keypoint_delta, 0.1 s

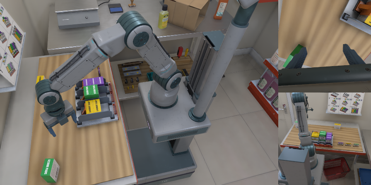R -283 754 436, 1 100 0, 73 0 68, 88. Base. Camera 918, 3 77 64, 100 -4 0

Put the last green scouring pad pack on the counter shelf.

R485502453526500480476500520 B500500500
